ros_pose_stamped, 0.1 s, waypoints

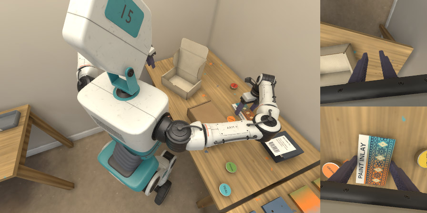R 545 -442 14, 0 0 -100, 73 -68 0, 88. L 509 235 131, 20 -4 -98, 19 98 0, 32. Base. Camera -163 -337 794, 47 37 -80, 56 -83 -6
right_pose: {position: {x: 0.5450, y: -0.4424, z: 0.0144}, orientation: {x: -0.918, y: -0.397, z: 0.000, w: 0.002}}
right_gripper: {position: 0.0882}
left_pose: {position: {x: 0.5087, y: 0.2352, z: 0.1311}, orientation: {x: 0.095, y: 0.990, z: -0.009, w: 0.103}}
left_gripper: {position: 0.0323}
base: {forward: 0.0000, left: 0.0000, turn_left: 0.000}

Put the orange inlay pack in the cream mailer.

right_pose: {position: {x: 0.5452, y: -0.4426, z: 0.0793}, orientation: {x: -0.916, y: -0.402, z: 0.001, w: -0.001}}
right_gripper: {position: 0.0857}
left_pose: {position: {x: 0.5087, y: 0.2353, z: 0.1311}, orientation: {x: 0.096, y: 0.990, z: -0.010, w: 0.103}}
base: {forward: 0.0002, left: -0.0003, turn_left: -0.001}
